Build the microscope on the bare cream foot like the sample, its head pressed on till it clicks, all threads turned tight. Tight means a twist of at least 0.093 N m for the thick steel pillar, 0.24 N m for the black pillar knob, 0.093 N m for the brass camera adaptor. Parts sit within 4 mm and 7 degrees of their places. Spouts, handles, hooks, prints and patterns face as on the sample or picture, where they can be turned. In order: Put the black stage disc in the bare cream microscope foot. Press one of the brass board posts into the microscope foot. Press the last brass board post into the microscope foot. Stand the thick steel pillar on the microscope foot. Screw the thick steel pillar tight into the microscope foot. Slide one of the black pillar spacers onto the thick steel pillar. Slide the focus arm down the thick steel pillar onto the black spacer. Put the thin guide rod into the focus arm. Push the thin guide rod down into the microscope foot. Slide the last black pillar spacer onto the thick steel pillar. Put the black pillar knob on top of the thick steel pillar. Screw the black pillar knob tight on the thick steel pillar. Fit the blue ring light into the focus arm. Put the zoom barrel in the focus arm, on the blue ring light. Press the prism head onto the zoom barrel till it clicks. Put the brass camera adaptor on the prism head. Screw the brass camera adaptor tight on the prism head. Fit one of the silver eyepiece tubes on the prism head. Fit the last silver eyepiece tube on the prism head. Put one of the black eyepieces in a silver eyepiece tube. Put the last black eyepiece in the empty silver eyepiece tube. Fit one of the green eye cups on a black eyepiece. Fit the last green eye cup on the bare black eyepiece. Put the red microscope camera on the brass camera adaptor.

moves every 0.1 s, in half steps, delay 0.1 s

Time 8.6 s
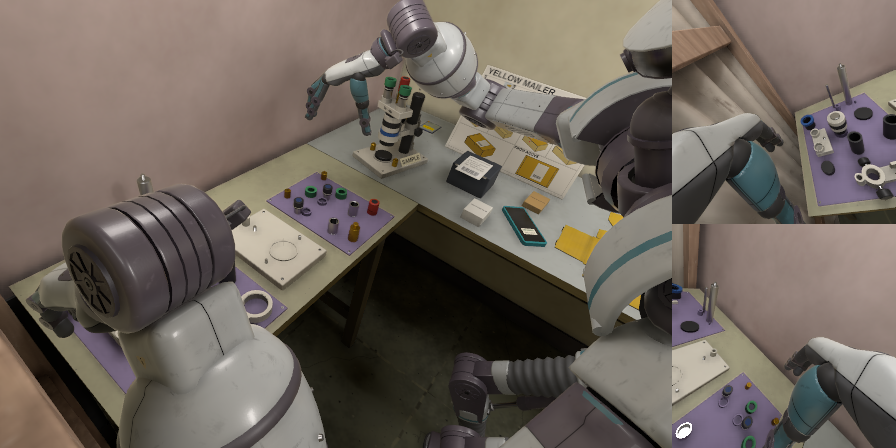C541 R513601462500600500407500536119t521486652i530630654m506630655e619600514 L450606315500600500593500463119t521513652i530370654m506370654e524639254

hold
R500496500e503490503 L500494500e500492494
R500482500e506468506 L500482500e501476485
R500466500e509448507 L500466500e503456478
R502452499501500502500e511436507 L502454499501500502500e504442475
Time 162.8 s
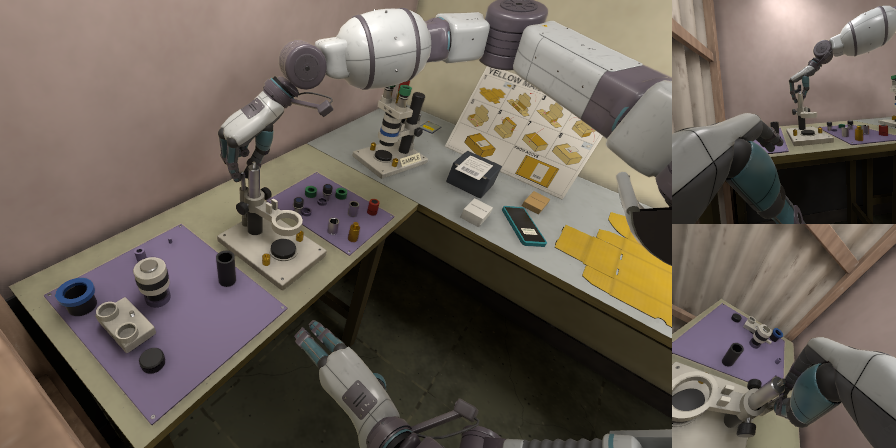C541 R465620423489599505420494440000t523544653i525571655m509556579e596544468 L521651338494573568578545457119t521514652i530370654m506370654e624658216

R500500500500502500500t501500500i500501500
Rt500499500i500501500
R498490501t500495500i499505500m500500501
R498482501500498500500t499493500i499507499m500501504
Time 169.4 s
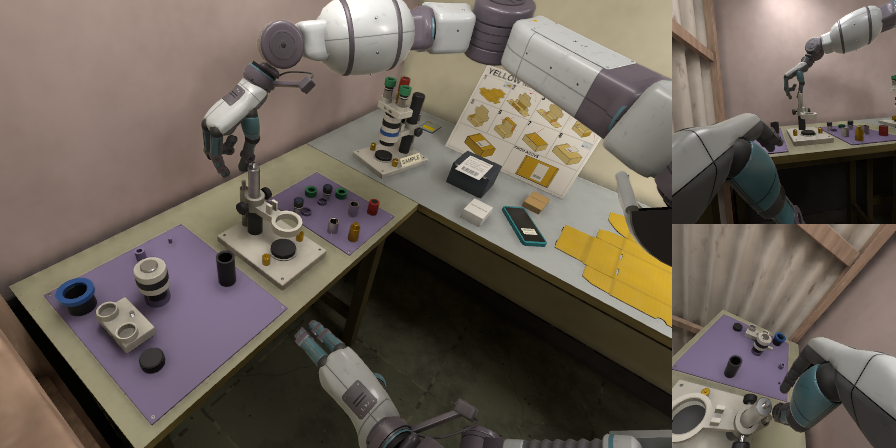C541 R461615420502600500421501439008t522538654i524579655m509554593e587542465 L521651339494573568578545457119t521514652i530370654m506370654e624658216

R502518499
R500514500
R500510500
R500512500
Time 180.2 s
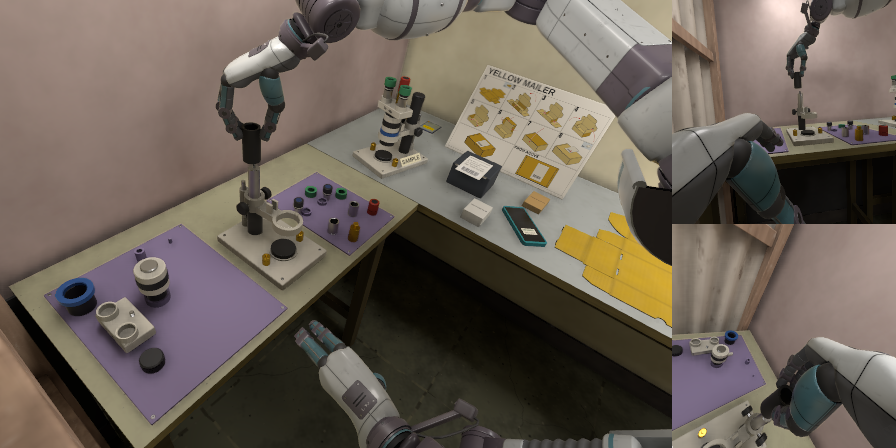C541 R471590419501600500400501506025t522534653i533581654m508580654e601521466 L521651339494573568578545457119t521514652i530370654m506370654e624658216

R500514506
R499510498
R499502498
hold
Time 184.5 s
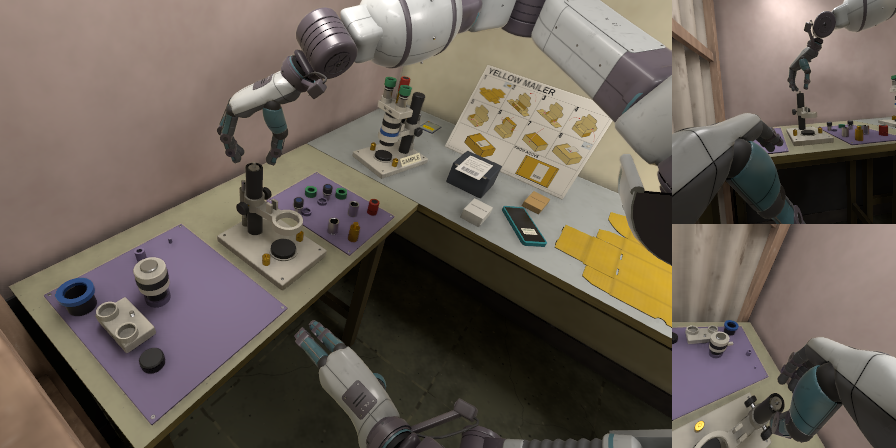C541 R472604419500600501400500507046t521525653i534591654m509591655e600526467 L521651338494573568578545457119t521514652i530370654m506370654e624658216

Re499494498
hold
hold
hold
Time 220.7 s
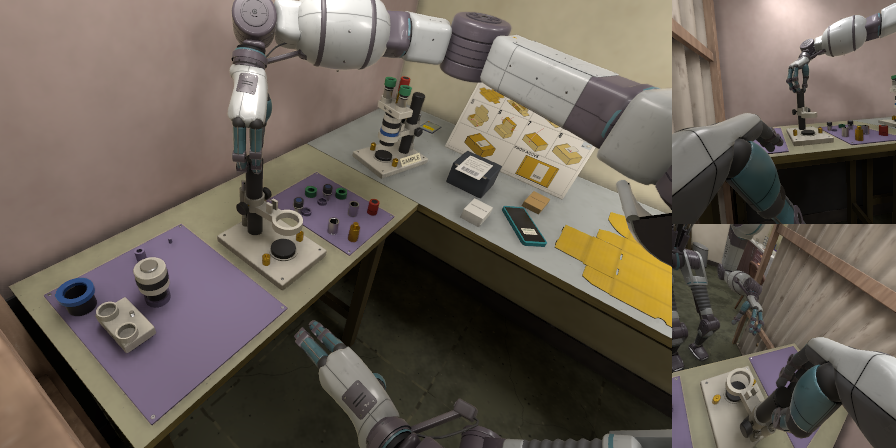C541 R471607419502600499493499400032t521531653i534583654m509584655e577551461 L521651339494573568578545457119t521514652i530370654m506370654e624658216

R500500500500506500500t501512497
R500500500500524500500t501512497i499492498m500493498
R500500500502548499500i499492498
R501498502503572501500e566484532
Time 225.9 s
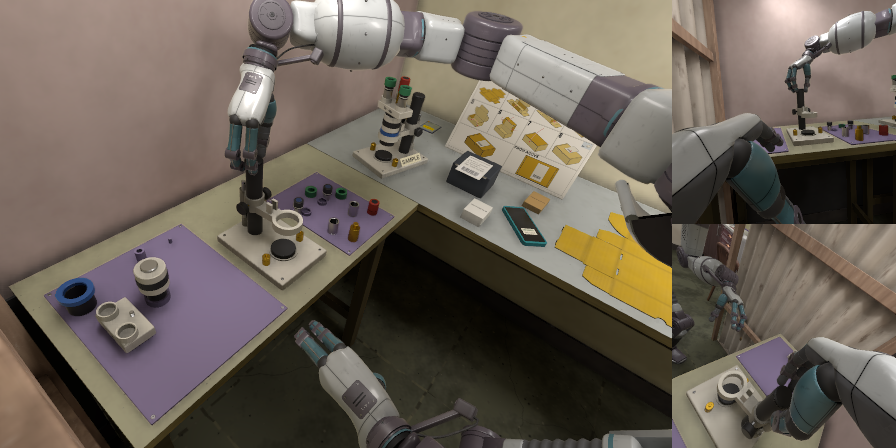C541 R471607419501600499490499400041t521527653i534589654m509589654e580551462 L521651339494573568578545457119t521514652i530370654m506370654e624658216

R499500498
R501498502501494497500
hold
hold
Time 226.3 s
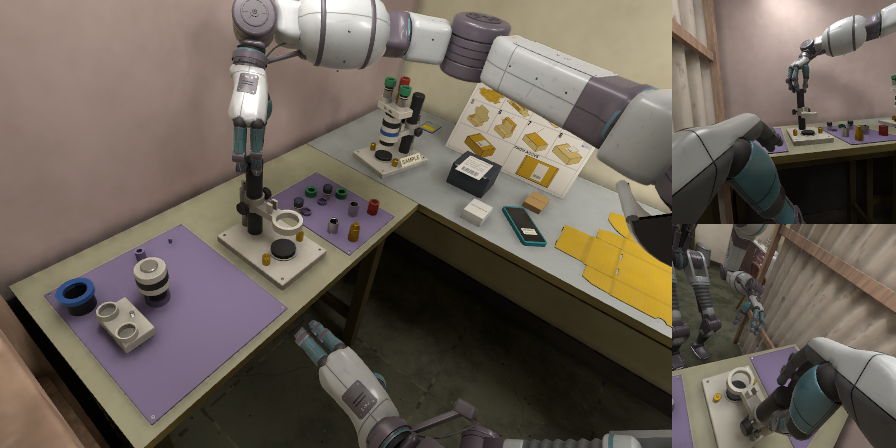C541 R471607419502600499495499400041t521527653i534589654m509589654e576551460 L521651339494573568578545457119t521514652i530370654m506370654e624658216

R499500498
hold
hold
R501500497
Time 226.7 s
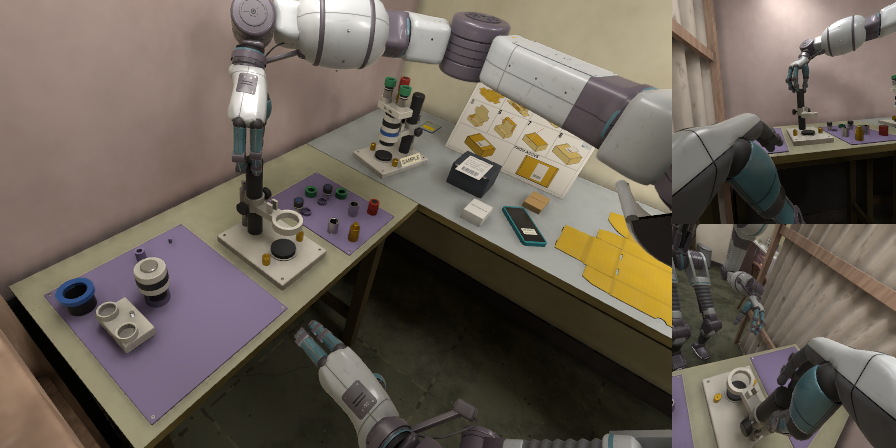C541 R471607419502600499495499400041t521527653i534589654m509589654e576551460 L521651339494573568578545457119t521514652i530370654m506370654e624658216

hold
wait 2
R500500500500502500500t500503500i500498500m501498500
Rt500506500i500496500m501495500
Ri500496500
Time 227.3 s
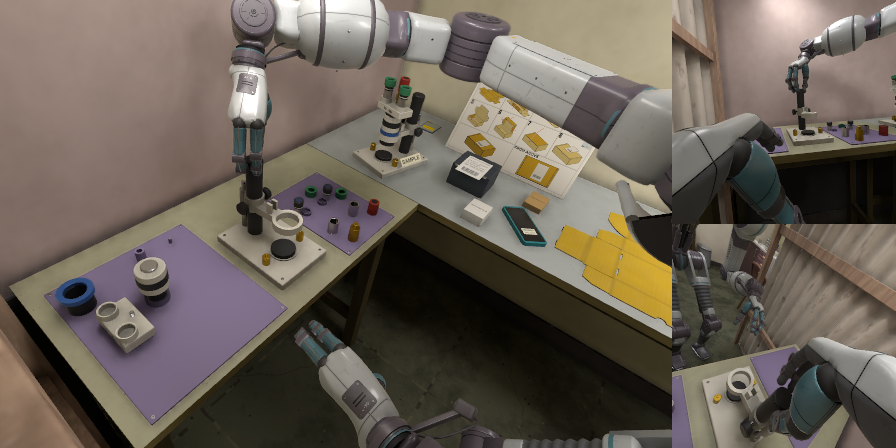C541 R471607419502600499494500400039t521528653i534588654m509588654e576551460 L521651339494573568578545457119t521514652i530370654m506370654e624658216

R500500500500502500500t500505500i500496500m500495500
Rt500499500i500496500m500495500
R500500500i500496500m500495500
R500500500500502500500i500495500m499500500
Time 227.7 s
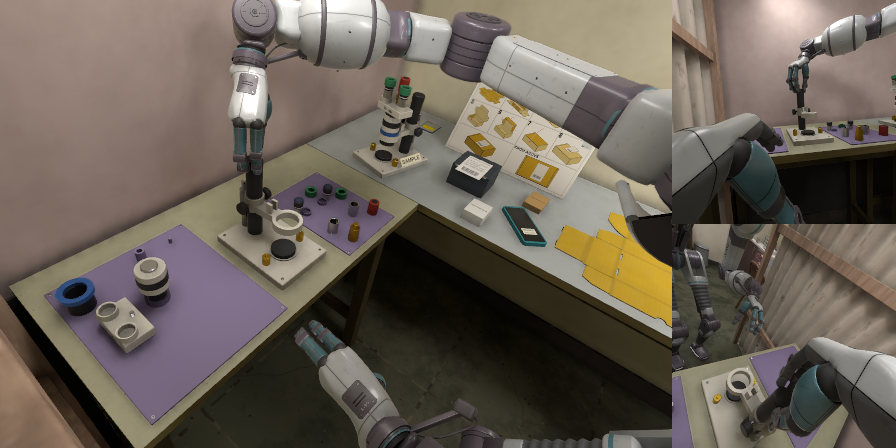C541 R471607419502600499494500400031t521531654i534583655m509582655e577551460 L521651339494573568578545457119t521514652i530370654m506370654e624658216

Rt500505499i499499500m499499499
Rt501513497i499497499m499496498
R501500502500506500500t501517497i499496499m500493498
R500500500500524500500t501512498m500495499
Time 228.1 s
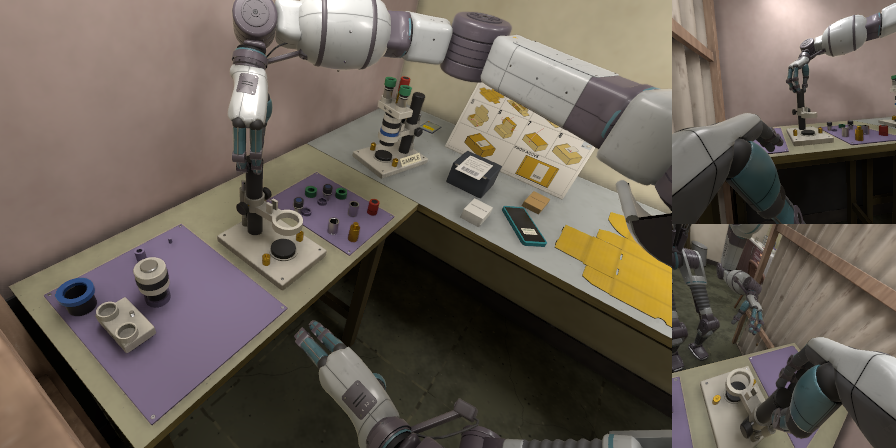C541 R471607419502600499492500400029t521532653i534582655m509582654e577551461 L521651339494573568578545457119t521514652i530370654m506370654e624658216

R500500500500548500500t501513497i499494498m500494498
R500500500501572502500e566484532
R500500500501586502500t502514496i499493498m500493497
R502498499501586502500t502516496m500492497
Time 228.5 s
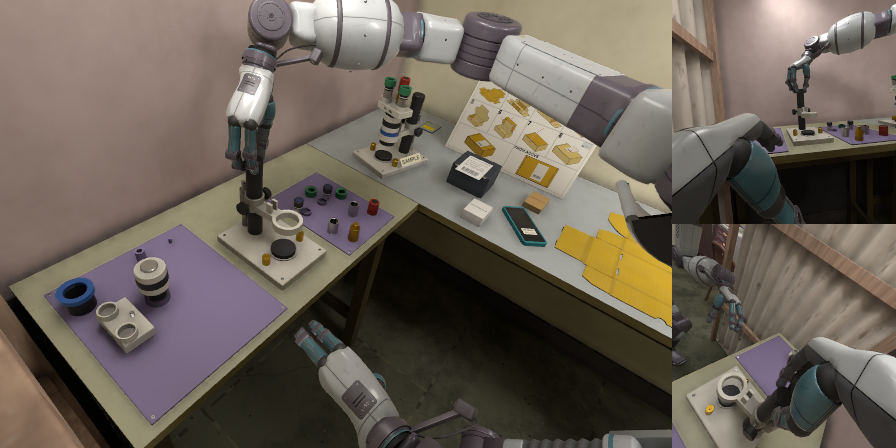C541 R471607419503600500455501411028t521533653i534582654m509581654e589548466 L521651339495573568578545457119t521514652i530370654m506370654e624658216

R500500500501580502500t502518495i499491498e560466521
R500498500501574502500
R502498499501570502500
R500498500501568502500
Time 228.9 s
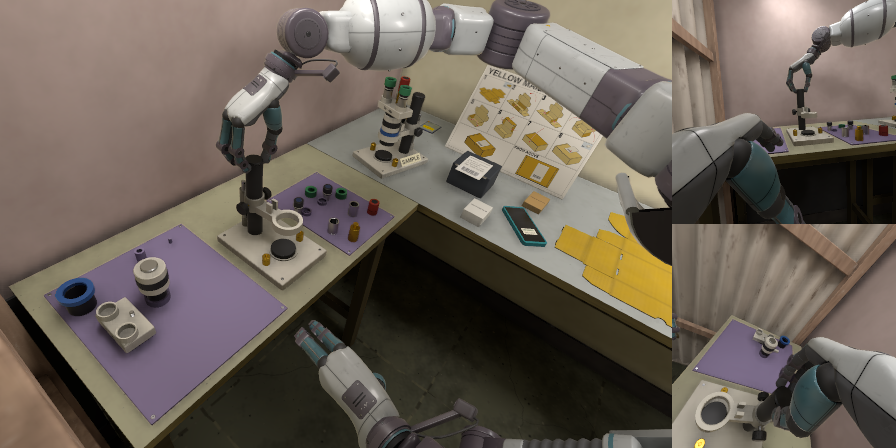C541 R472607419503600500414502450027t521533653i534582654m509581654e599542469 L521651339495573568578545457119t521514652i530370654m506370654e624658216

R500498500500568500500
R499498498500568500500
R499498498502570499500
R499498498502574499500
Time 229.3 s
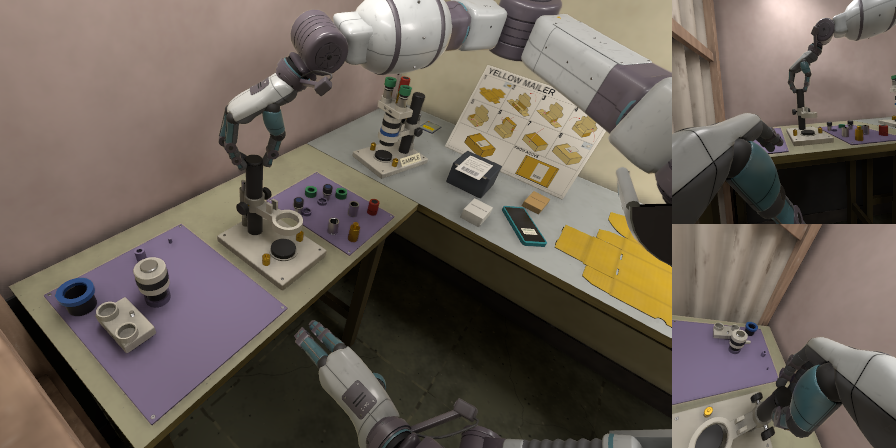C541 R472607419502600498400502503027t521533653i534582654m509581654e600538469 L521651339494573568578545457119t521514652i530370654m506370654e624658216

R499498498502582499500
R499498498502588499500e441486476
R499498498504594499500
R499498498503598497500e409482458
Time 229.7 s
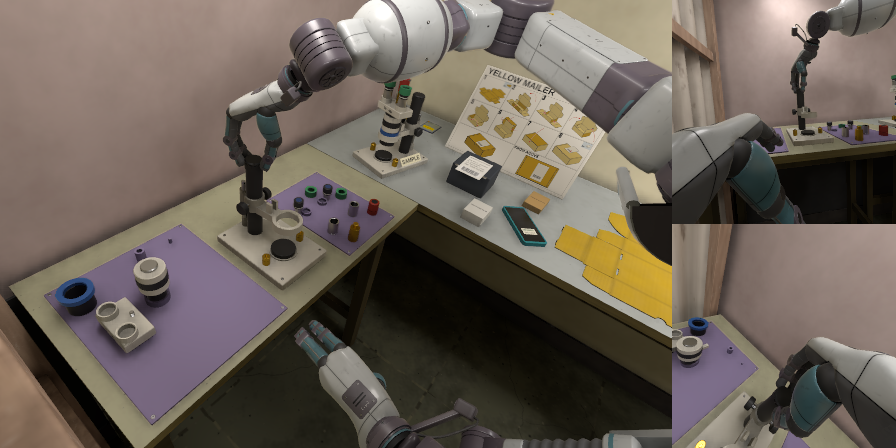C541 R471607419501600498421502561027t521533653i534582654m509581654e590536465 L521651339494573568578545457119t521514652i530370654m506370654e624657216

R499498498503600497500
R499498498503598497500e403492447
R499498498502590495500
R499498498502574495500e429496455
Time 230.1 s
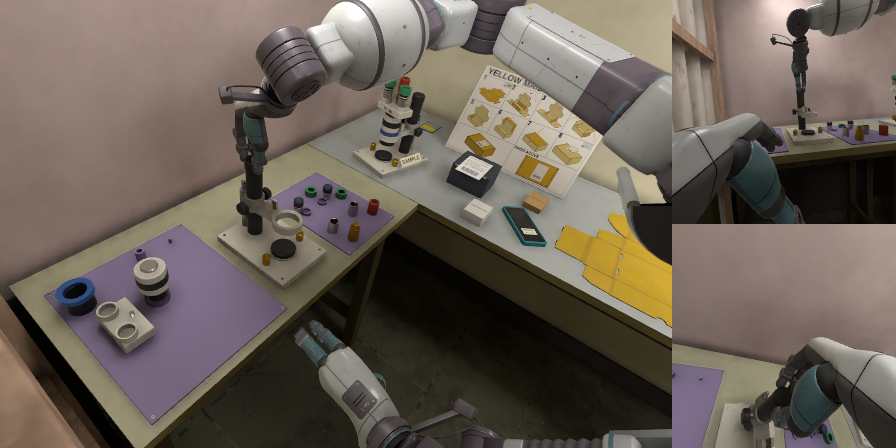C541 R471607419500600498471502596027t521533653i534582654m509581654e572535457 L521651339494573568578545457119t521514652i530370654m506370654e624658216

R499498498502542495500
hold
hold
Rt502512497i499494498m499494498
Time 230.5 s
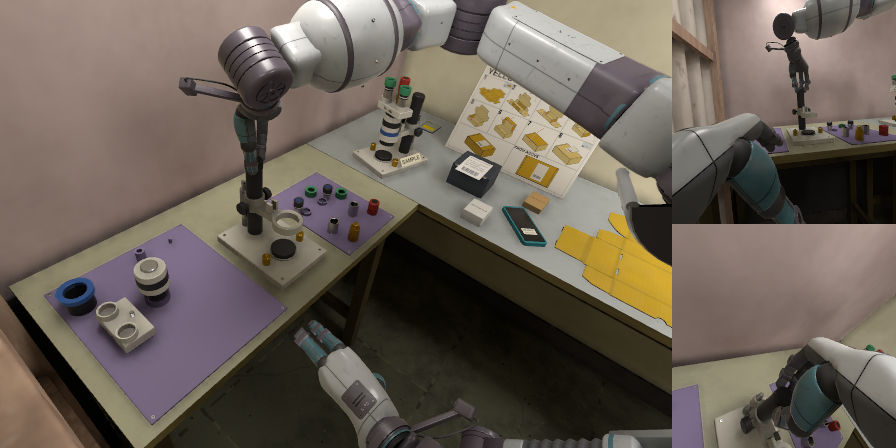C541 R471607419501600500496501600027t521533653i534582654m509581654e566535453 L521651339494573568578545457119t521514652i530370654m506370654e624658216

R501498497t500504499i500498499m500498499
Rt500499500i500501500m500501500
R501498497500494500500
R501498497498474501500t500499500i500501500
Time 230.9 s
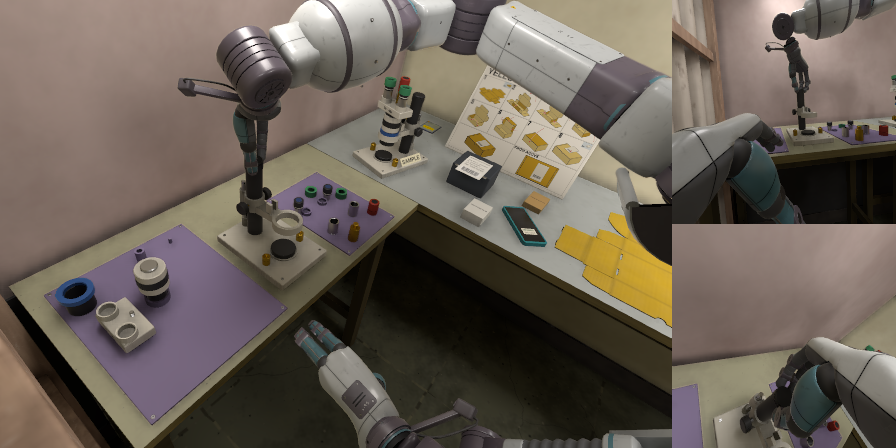C541 R471607418502600500495500600031t521532653i534584654m509583654e566535453 L521651339494573568578545457119t521514652i530370654m506370654e624658216

R502498499498452501500t500499500m500501500
R502500499498426501500t500496500i500503500m500503500e562496538
R502500499498408501500t500495500i499505500m500505500
R503498501498400501500t500497500i499505500m500506499e594506550
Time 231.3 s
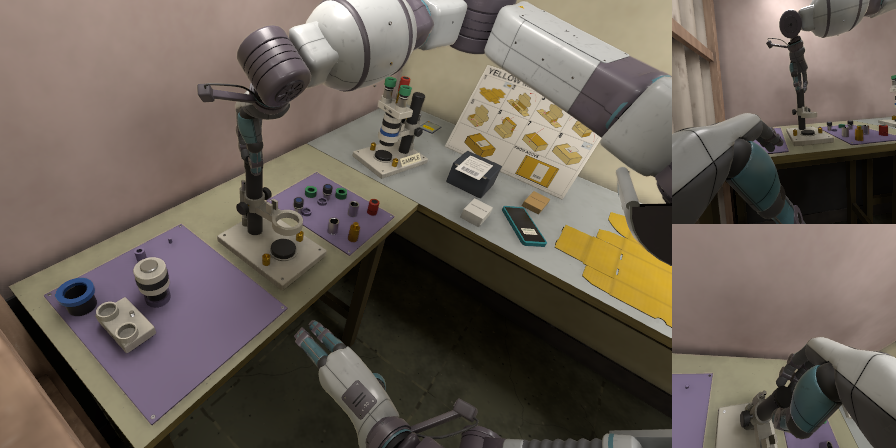C541 R471607418503600499449502586037t521529653i534587654m509587655e578535460 L521651338495573568578545457119t521514652i530370654m506370654e624658216

R501500502499400503500i499502500
R501500502497404503500t501500500m500501500e583514537
R501502502496410501500e572502530
R501498502496418501500
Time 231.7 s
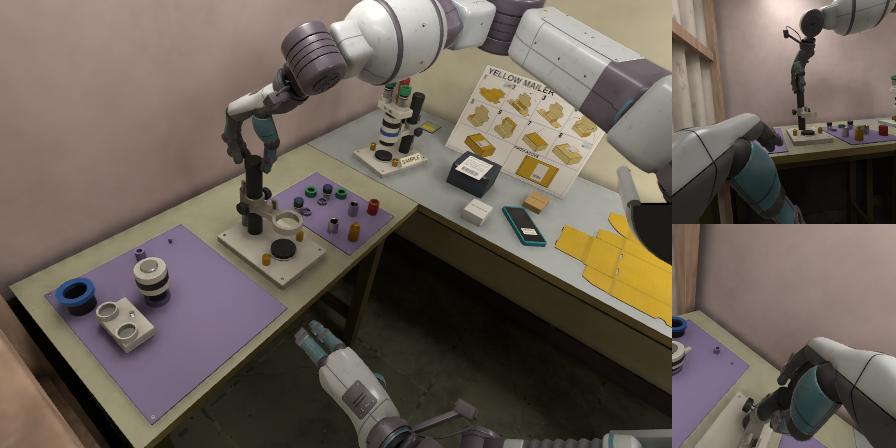C541 R472607418503600501406503533041t521528653i533589654m509590654e595536467 L521651339495573568578545457119t521514652i530370654m506370654e624658216

R501500502496426501500m500499500e539504516
R499498503494430502500
R499500503496432501500
R499502503496432501500
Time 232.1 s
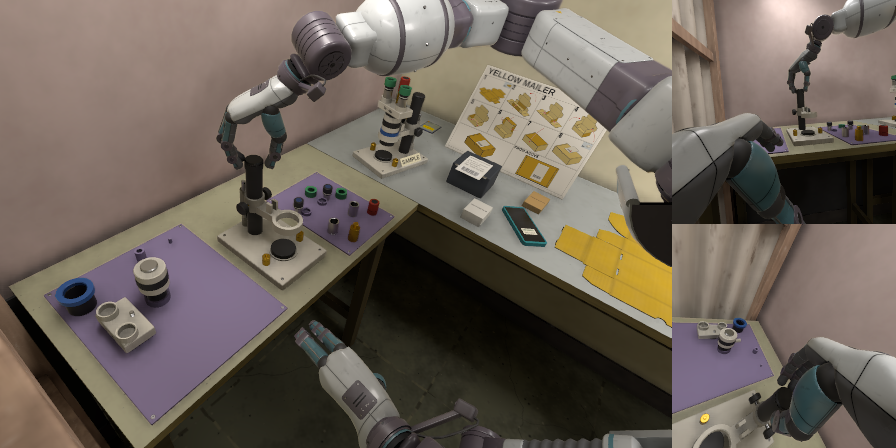C541 R472607418502600500401502487041t521528653i533589654m509589654e600538469 L521651338494573568578545457119t521514652i530370654m506370654e624658216

R499502503496432501500
R499500503497432499500
R500500500497430499500
R499502498497428499500
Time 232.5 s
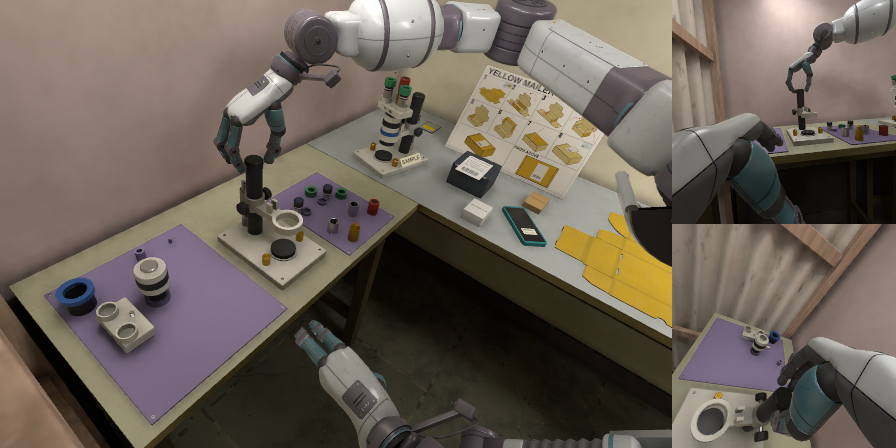C541 R472607419501600500419501441041t521528653i533589654m509589654e597544468 L521651339494573568578545457119t521514652i530370654m506370654e624658216

R500502500497420499500
R498502501499414498500e424524470
R497502499499414496500
R499500496499422496500e418508461
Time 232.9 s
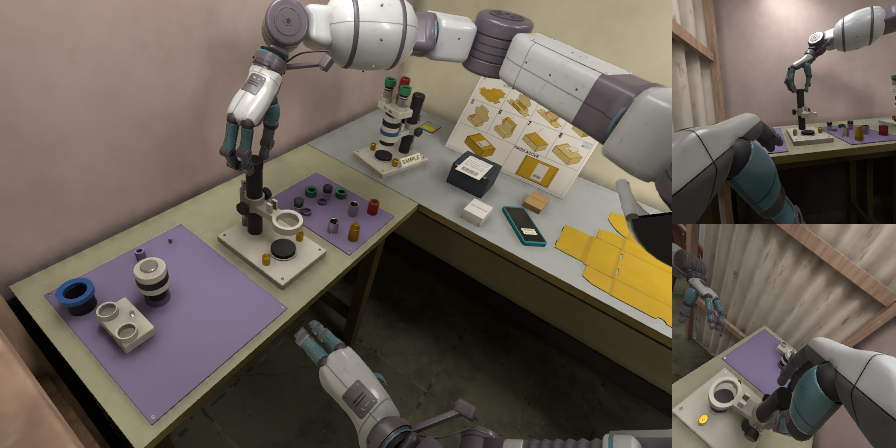C541 R472607419500600500465500406040t521528653i533589654m509589654e584550464 L521651339494573568578545457119t521514652i530370654m506370654e624658216

R501502497499448496500
hold
R502498499
hold
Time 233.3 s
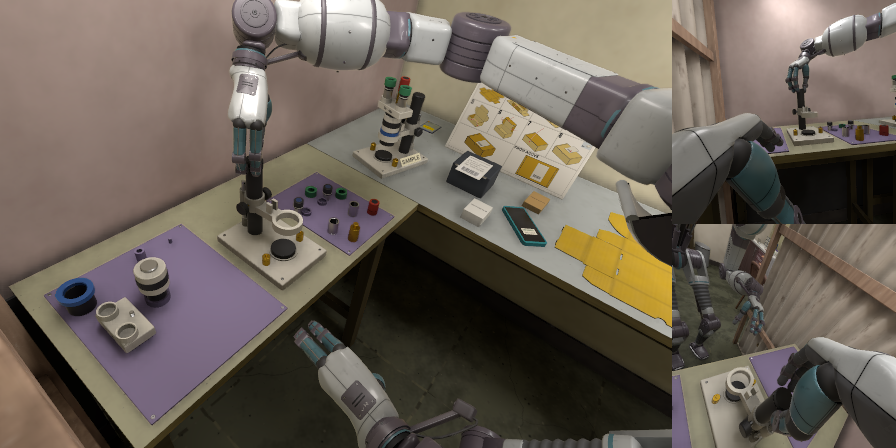C541 R471607418502600499495499400040t521528653i533589654m509589654e577551460 L521651338494573568578545457119t521514652i530370654m506370654e624658216

R500500500500500500500
Rt500504500i500496500m500496500
Rm500495500
R500500500500502500500i500495500
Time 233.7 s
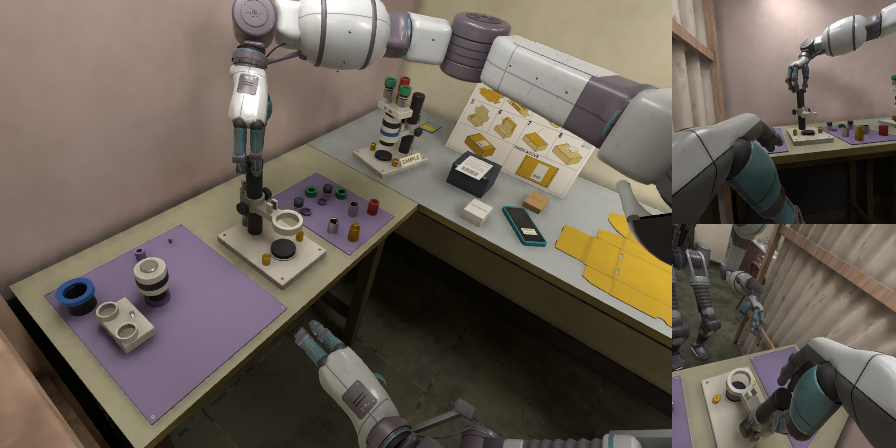C541 R471607418502600499495499400037t521529653i533587654m509587654e577551460 L521651339494573568578545457119t521514652i530370654m506370654e624658216

Rt500498500i500495500m500495500
Rt500498500m500495500
R500500500500502500500i500495500
R500500500i500495500m500499500
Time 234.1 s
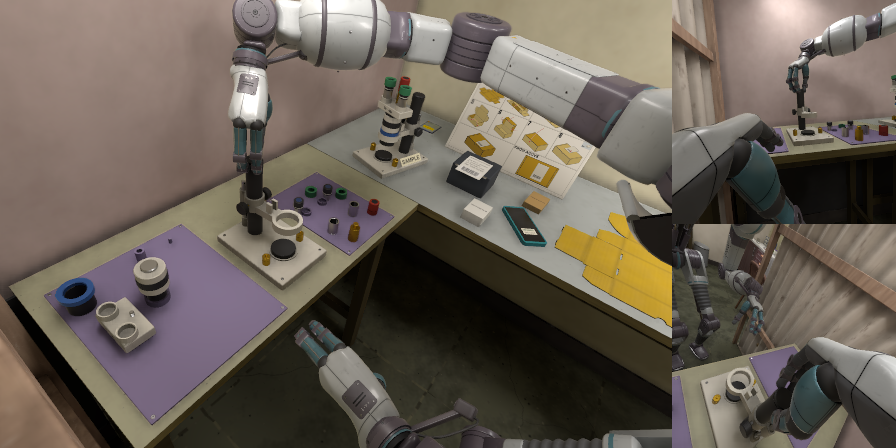C541 R471607418502600499494499400032t521528653i533582655m509581654e577551461 L521651339494573568578545457119t521514652i530370654m506370654e624658216

R501500502500502500500i500498500m500501500
Rt501506499i500498499m500497499
R501500502500504500500t501513498i499496498m500494498
R500500500500522500500t501509499i499496499m500495499
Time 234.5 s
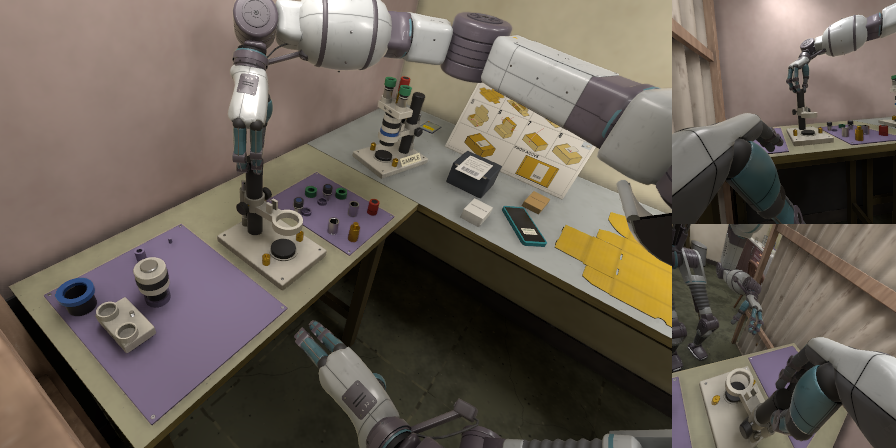C541 R471607418502600499492499400029t521530653i534580654m509581654e578551461 L521651338494573568578545457119t521514652i530370654m506370654e624658216

R500500500500544500500t501508499i499496499
R500500500502568499500t501510498i499495499m499494498e561484529
R503500501500584500500t501512497i499494498
R503500501500588500500t501514497i499493498m499493497e576468530
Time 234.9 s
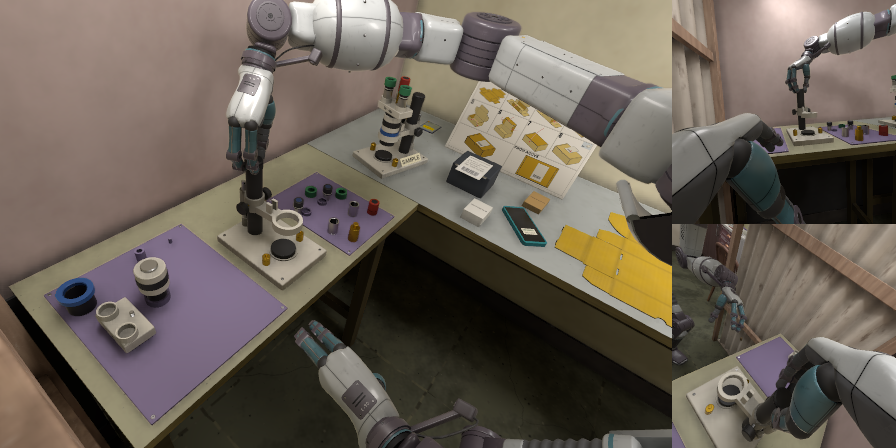C541 R471607418503600500457501410028t522531653i533580654m509580654e589548466 L521651339495573568578545457119t521514652i530370654m506370654e624658216

R503500501501580502500t501515497i499492498m500492497
R502498499501574502500t501516497i499491498m500491497
R502498499499570503500t501516496
R502500499501568502500e525468506
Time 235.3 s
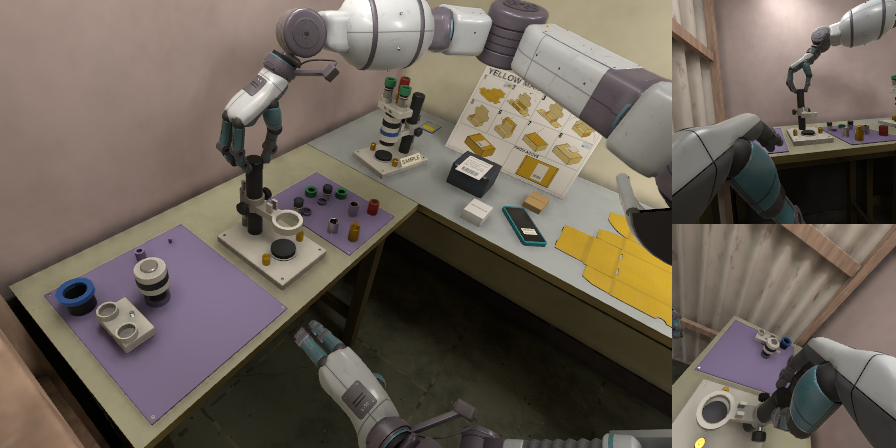C541 R471607418503600499412502453028t521532653i533579655m509581654e599542469 L521651339495573568578545457119t521514652i530370654m506370654e624658216

R502500499501568502500
R502500499502570499500e505504502 Le501500502
R502500499502572499500e492544501
R502500499502576499500e480562497
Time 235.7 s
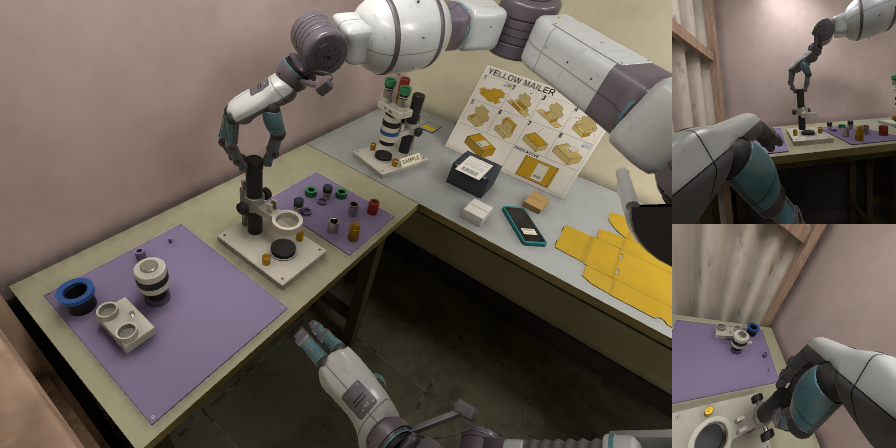C541 R471607418502600499400502495028t520532653i533579655m509581655e600543469 L521651338494573568578545457119t521514652i530370654m506370654e624658216

R502500499502586499500e463574490
R502500499502596499500e442558480
R502500499502596499500t505515496m499489495
R502498499504586499500
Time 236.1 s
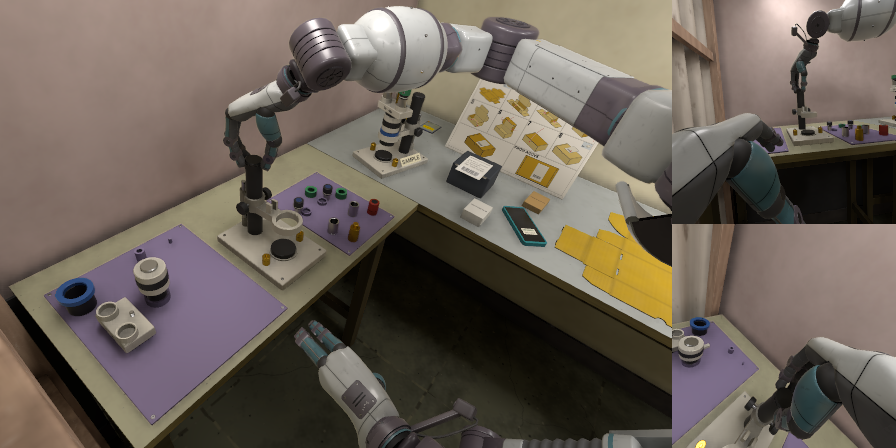C541 R471607418501600498420502560027t516532652i534579655m509583655e590554466 L521651339494573568578545457119t521514652i530370654m506370654e624658217

R502498499503556497500t509515497m499487496
R504498501503526497500
hold
Rt511515497i498494498m499487495
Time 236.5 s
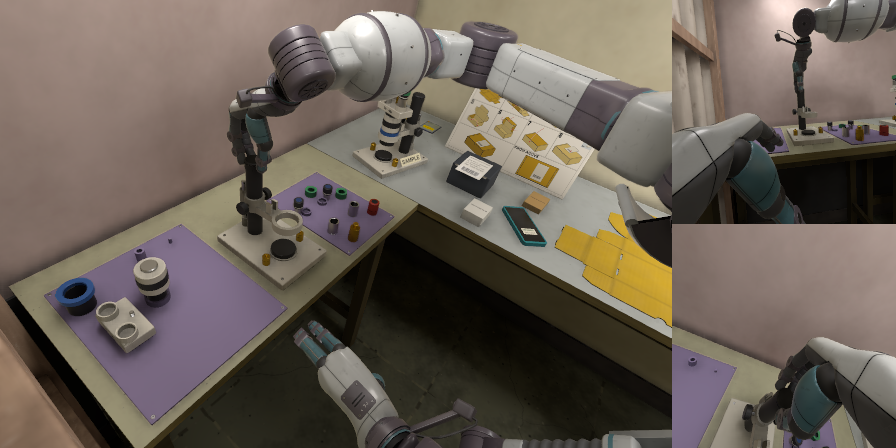C541 R471607418501600499437502578027t516533652i534577654m509583655e583555463 L521651338495573568578545457119t521514652i530370654m506370654e624658216

Rt511516496m499486494
R504500501501524497500t511523494i497490496m499483493
R504500501501548497500e456496477
R504498501501544497500t510523493i497489496m499483493
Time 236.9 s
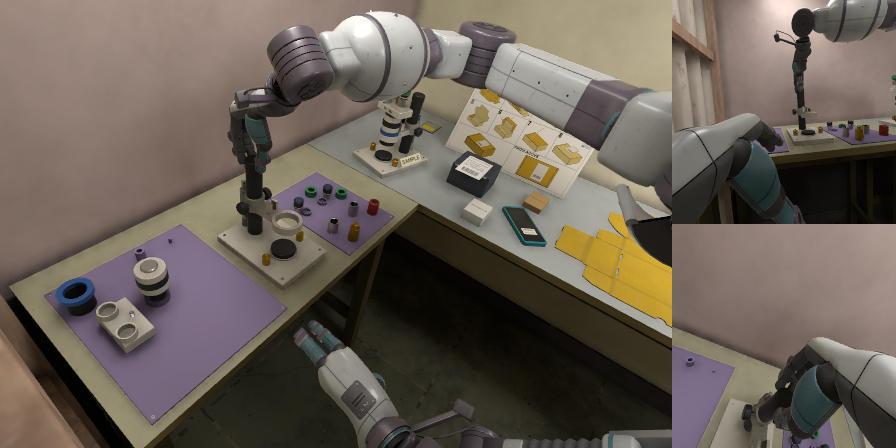C541 R471607418501600499445502583026t518534652i534577654m509583655e579555461 L521651339494573568578545457119t521514652i530370654m506370654e624658216

R504498501t511523493m499482493
Rt513523494
Rt514523494
Rt512520495i498492497m499484494
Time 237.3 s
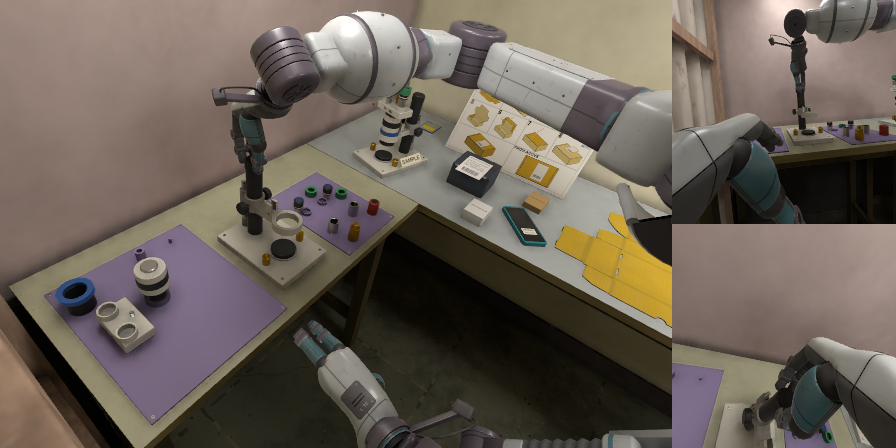C541 R470607418502600499456502590025t516534652i534577654m509583655e576554460 L521651339495573568578545457119t521514652i530370654m506370654e624658216

R504498501500506500500t505508498i499497499m500493498
R502498499t500500499i500501500m500500501
R501498497t500499500m500501500
R502498499501506497500i500501500
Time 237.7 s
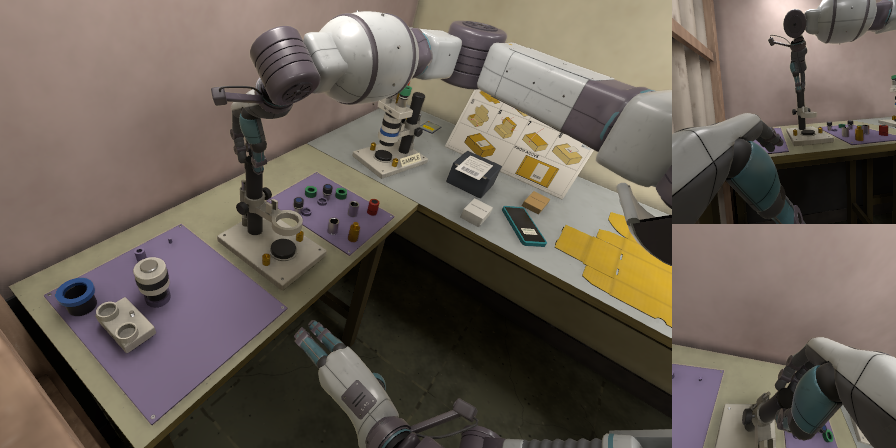C541 R470607418501600499457501590029t515532652i535578654m509586656e576554460 L521651339495573568578545457119t521514652i530370654m506370654e624658216

Rt501499500i500501500m500500499
R502498499500504500500t501498500i499502500m500501499
R502492499500502500500t502494500i499508500m500504499
R503484501500500500500t503492501i500514500m500507499
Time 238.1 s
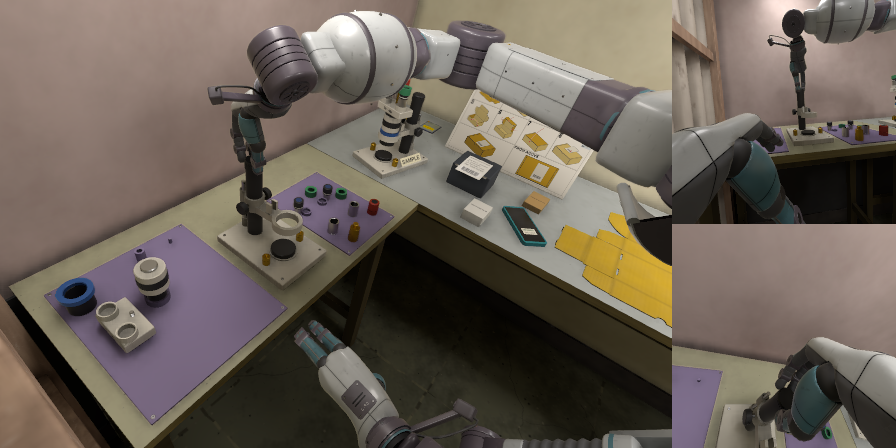C541 R470606418502600499459502591034t516530652i534582654m509588655e575554459 L521651339495573568578545457119t521514652i530370654m506370654e624658216

R502472499500498500500t504494501i499515500m500507499
R500466500i499507500m500503500
R500470500i499501500
R500480500t502500500i500497500m500498500
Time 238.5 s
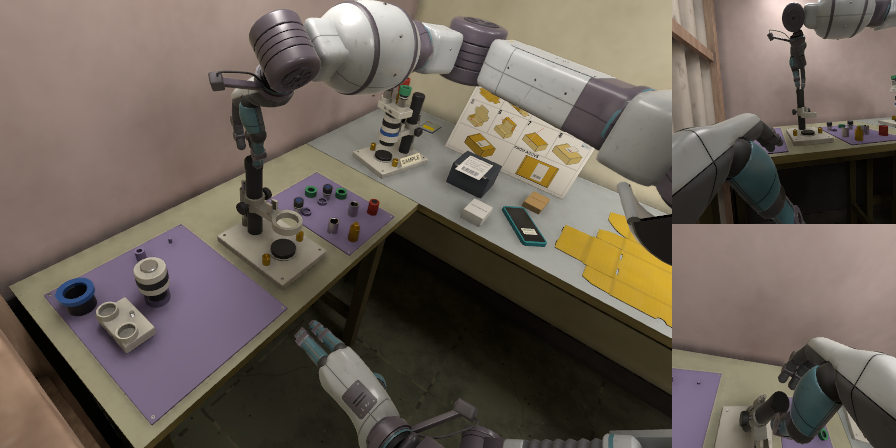C541 R471600418502600499458501591049t520524653i533594654m509593654e575552460 L521651339494573568578545457119t521514652i530370654m506370654e624658216

R500490500m500499500
hold
hold
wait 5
R495490498500496500500t500496500i500504500m500504500
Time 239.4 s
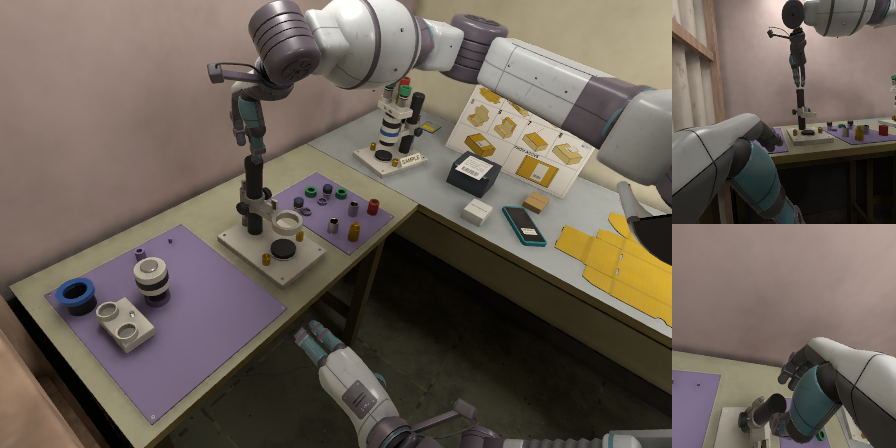C541 R471599418502600499458502591047t521524653i534592654m509592654e575552460 L521651339494573568578545457119t521514652i530370654m506370654e624658216

R488482491500490500500t500493500i500508500m500507500e497484499
R472484476500484500500t500490500i500511500m500510500
R456498460500480500500t500489500i500511500m500510500
R441516447500472500500
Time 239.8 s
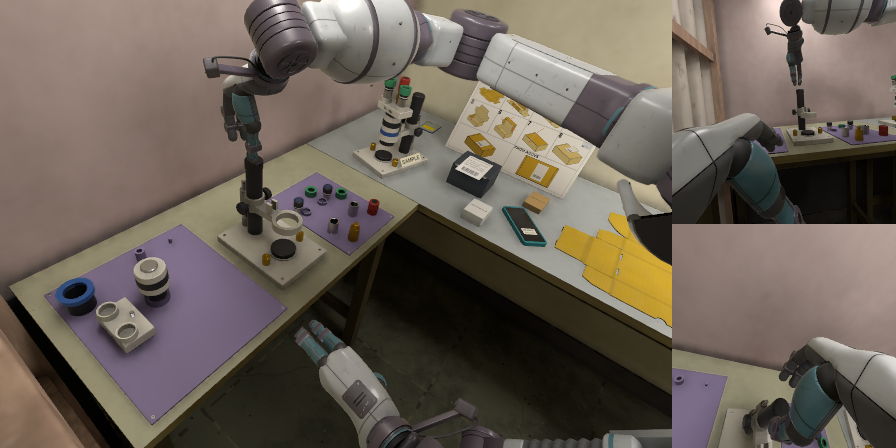C541 R465597413502600499449502586066t521515653i534602654m509602654e571550457 L521651339494573568578545457119t521514652i530370654m506370654e624658216

R433528441501466502500e456508471
R432532439501464502500e461510473
R437532442501462502500e463514473
R437532442499462503500e465518472
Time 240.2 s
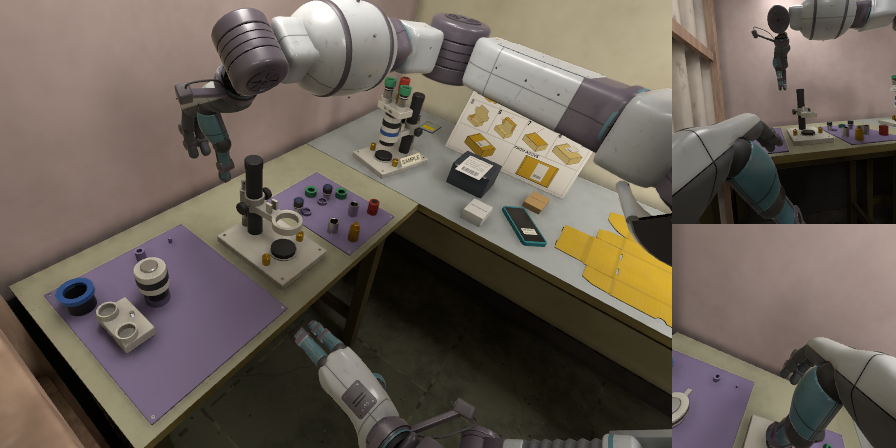C541 R451603402503600500429502570074t521510653i534606654m509605654e562552451 L521651339494573568578545457119t521514652i530370654m506370654e624658216

R438534443499462503500e467518473
R438534445499462503500e467518471
R441534447499462503500e469520473
R441532447499462503500e465520468
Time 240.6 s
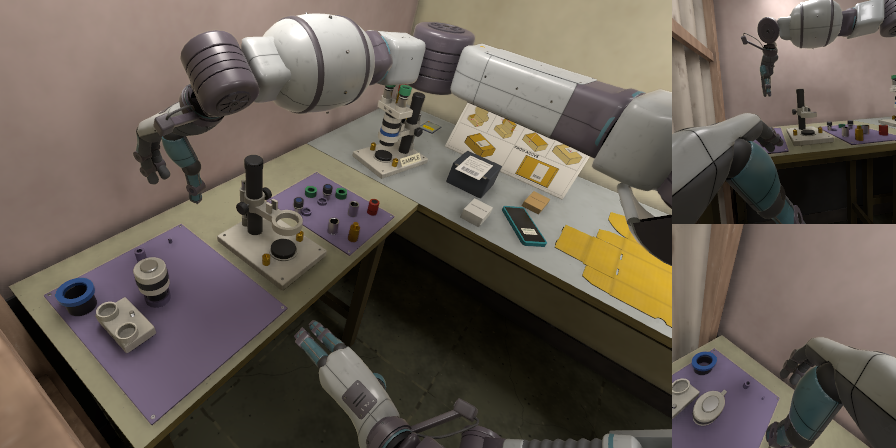C541 R436610389502600500411502545074t521510653i534606654m509605654e554555445 L521651339494573568578545457119t521514652i530370654m506370654e624658216

R441534447499462503500e467522467
R438532445499462503500e463522462
R438534445499462503500e463520460
R438538445499462503500e461522456
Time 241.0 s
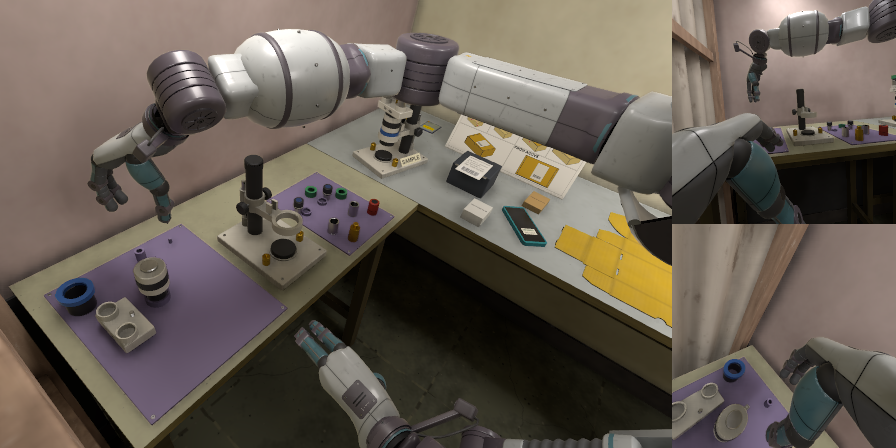C541 R425616379502600501403502523074t521510653i534606654m509605654e546559437 L521651339494573568578545457119t521514652i530370654m506370654e624658216

R438538443499462503500e462524452
R436544444498462501500e459528442
R436548444499464503500e457530437
R442554448499466503500
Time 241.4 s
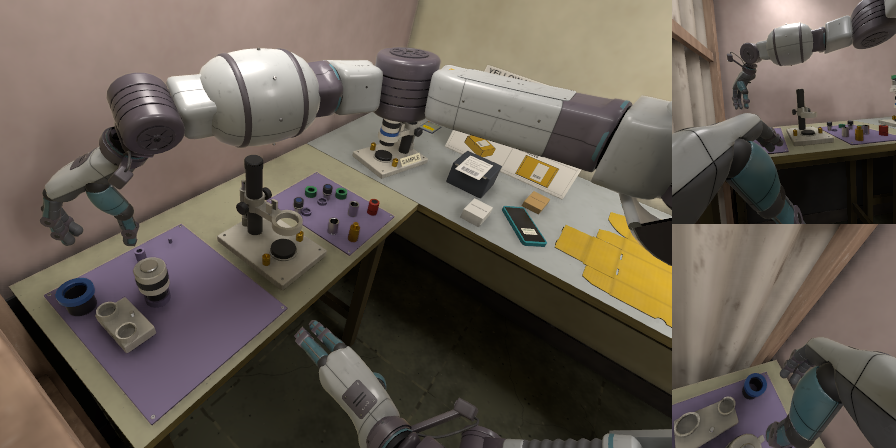C541 R411625368502600500400502496074t521510653i534606654m509605654e536564425 L521651339494573568578545457119t521514652i530370654m506370654e624658216

R451560458501472502500
R465556472501480502500
R479550482499488503500
R488536491
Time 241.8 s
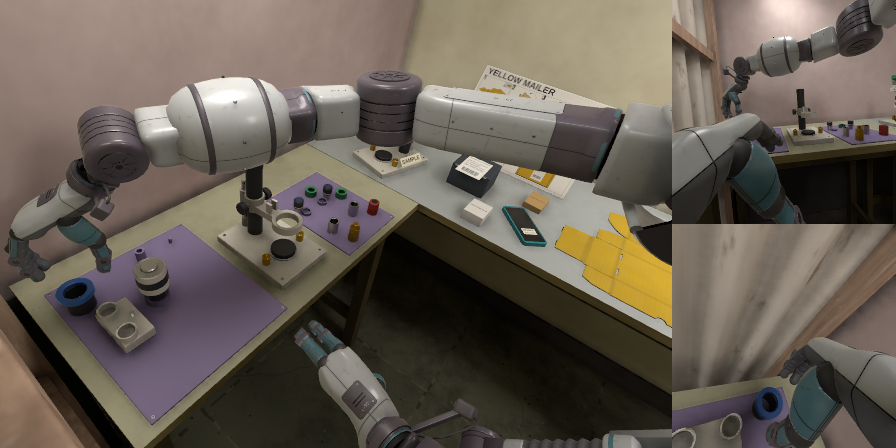C541 R403637361502600500402502479074t521510653i534606654m509605654e531571415 L521651338494573568578545457119t521514652i530370654m506370654e624658216

R496526495
R499514498
R500506500500500500500
hold
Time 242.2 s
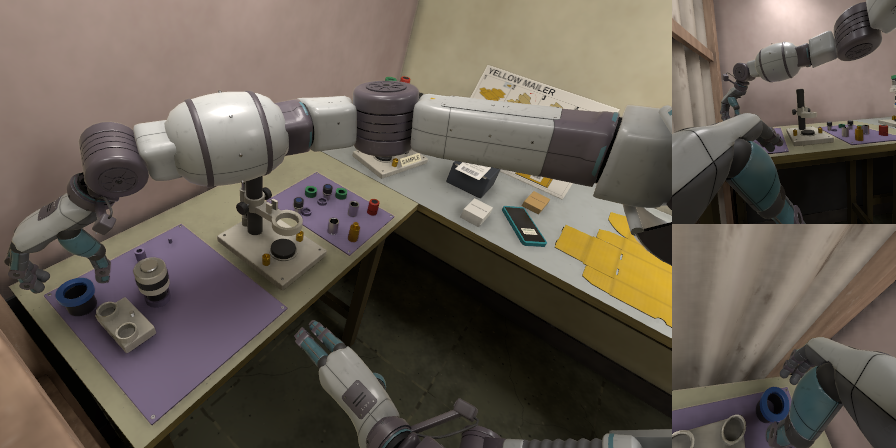C541 R402640360501600500402501479074t521510653i534606654m509605654e530574414 L521651339494573568578545457119t521514652i530370654m506370654e624658216

hold
R501510502
R501520502
R498530501e499508496
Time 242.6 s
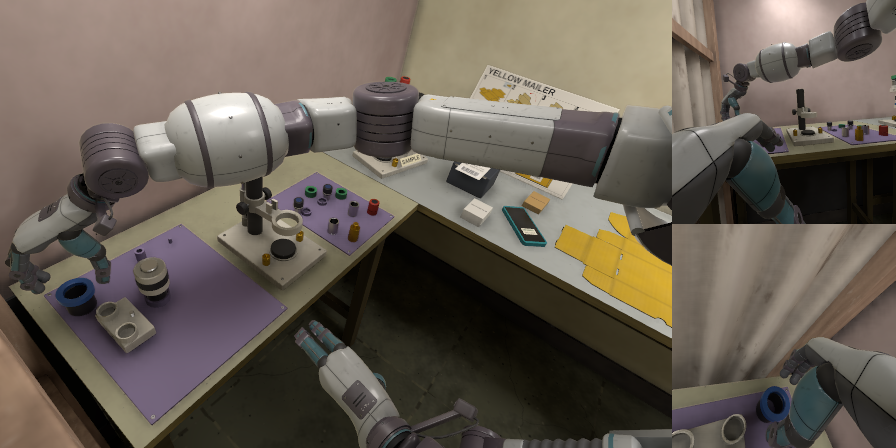C541 R402642361501600500402501479074t521510653i534606654m509605654e531575413 L521651339494573568578545457119t521514652i530370654m506370654e624658216

R497530499500502500500
R500524500
R500512500
hold
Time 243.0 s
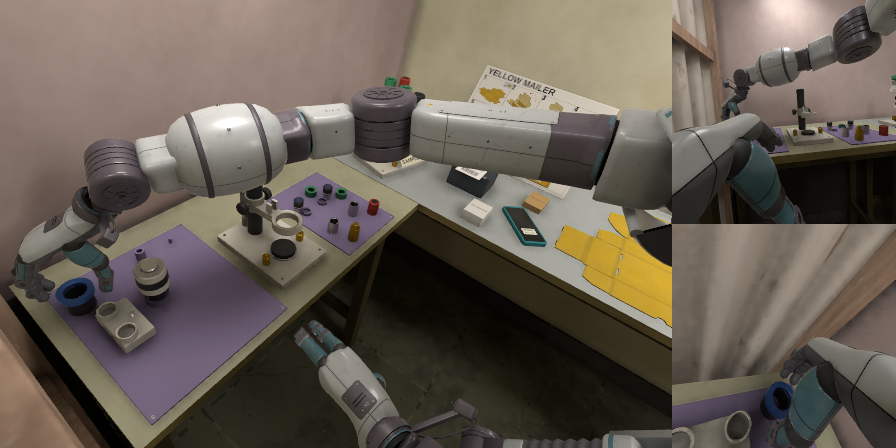C541 R402647361501600500402501480074t521510653i534606654m509605654e530576413 L521651339494573568578545457119t521514652i530370654m506370654e624658216

R500502500
hold
hold
Rt500504500i500497500m500498500
